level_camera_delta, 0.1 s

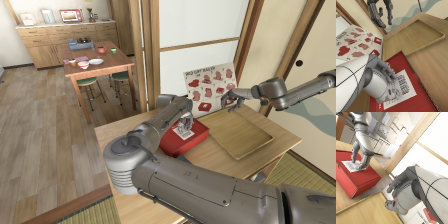R 318 494 691, -25 96 15, -82 -29 50, 18, tips 16 34 134, 26 68 135, 6 67 136, -11 43 71. L 91 577 612, 0 100 0, -73 0 -69, 25, tips 15 -31 134, 27 -74 136, 7 -72 135, -11 -43 72. Base. Camera 667, 1 60 80, 100 -1 0

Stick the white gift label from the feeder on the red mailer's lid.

R499501501500500500500t500500500i500500500m500500500r500500500 L482506521500500500501t500501500i499501500m500498501r500500500 B500500500
